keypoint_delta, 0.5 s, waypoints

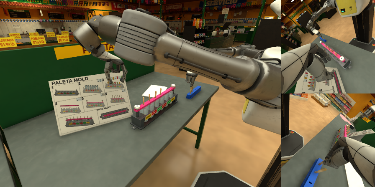R 389 416 990, 0 100 0, -64 0 -77, 0, tips 17 41 135, 18 56 136, 7 47 80, -11 44 71. L -122 242 642, 0 100 -1, -85 -1 -52, 41, tips 14 -22 134, 25 -79 136, 7 -80 135, -11 -43 71. Base. Camera 1328, -1 44 90, 100 1 0

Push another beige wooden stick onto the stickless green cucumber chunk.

R498464496502500503497500496t501512495i502489496m500500495r500500496 L500500500504500503496500498t500500500i500499500m500500500r500500500 B500500500
